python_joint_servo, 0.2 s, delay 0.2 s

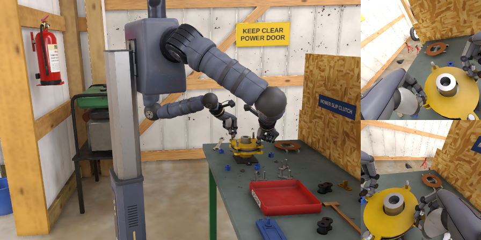R joints 45 44 -82 97 47 -27 43, 487 -76 96, -13 37 -92, 90 43 4, 0, tips 17 39 121, 25 46 119, 7 44 66, -10 40 59, -21 40 53. L joints 3 12 -46 113 -25 -85 75, 426 51 111, 13 -15 -98, -90 -44 -5, 0, tips 18 -43 121, 17 -51 122, 6 -44 66, -9 -40 59, -21 -40 53. Torso joints 928. Base. Camera -350 -1201 553, 36 90 -24, 92 -38 -3
right.servo_j([0.790, 0.761, -1.423, 1.690, 0.827, -0.474, 0.759])
right.gripper.move(0.000)
right.move_thumb(0.017, 0.039, 0.121)
right.move_index(0.025, 0.046, 0.119)
right.move_middle(0.007, 0.044, 0.066)
right.move_ring(-0.010, 0.040, 0.059)
right.move_little(-0.021, 0.040, 0.053)
left.servo_j([0.052, 0.201, -0.798, 1.977, -0.428, -1.487, 1.302])
left.gripper.move(0.000)
left.move_thumb(0.018, -0.043, 0.121)
left.move_index(0.017, -0.051, 0.122)
left.move_middle(0.006, -0.044, 0.066)
left.move_ring(-0.009, -0.040, 0.059)
left.move_little(-0.021, -0.040, 0.053)
torso.move(0.928)
base.move(0.000, 0.000, 0.000)

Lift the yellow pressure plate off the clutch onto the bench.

right.servo_j([0.795, 0.756, -1.424, 1.677, 0.833, -0.469, 0.751])
right.move_thumb(0.018, 0.054, 0.114)
right.move_index(0.019, 0.040, 0.116)
right.move_middle(0.007, 0.045, 0.063)
right.move_ring(-0.010, 0.041, 0.057)
right.move_little(-0.021, 0.041, 0.052)
left.servo_j([0.052, 0.205, -0.793, 1.975, -0.424, -1.489, 1.299])
left.move_thumb(0.015, -0.040, 0.123)
left.move_index(0.016, -0.055, 0.125)
left.move_middle(0.006, -0.043, 0.074)
left.move_ring(-0.010, -0.041, 0.065)
left.move_little(-0.021, -0.039, 0.059)
base.move(0.000, 0.000, 0.001)
